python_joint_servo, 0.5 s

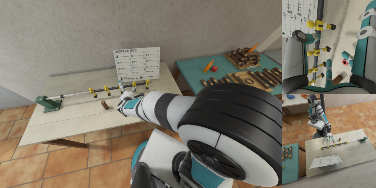R joints -78 16 129 -98 34 -9, 311 491 954, 66 40 -64, -75 26 -61, 79, tips 0 -47 147, 109 -35 133, 28 39 147, -28 39 146, -113 -36 129. Torso joints 630. Base. Camera 2 223 1563, 48 26 -84, 48 -88 0
arm.servo_j([-1.355, 0.282, 2.256, -1.713, 0.599, -0.157])
arm.gripper.move(0.079)
arm.move_thumb(0.000, -0.047, 0.147)
arm.move_index(0.109, -0.035, 0.133)
arm.move_middle(0.028, 0.039, 0.147)
arm.move_ring(-0.028, 0.039, 0.146)
arm.move_little(-0.113, -0.036, 0.129)
torso.move(0.630)
base.move(0.000, 0.000, 0.000)

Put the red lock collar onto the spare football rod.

arm.servo_j([-1.477, 0.439, 2.061, -1.397, 0.632, -0.950])
arm.move_index(0.112, -0.036, 0.129)
arm.move_middle(0.028, 0.039, 0.146)
arm.move_little(-0.113, -0.036, 0.130)
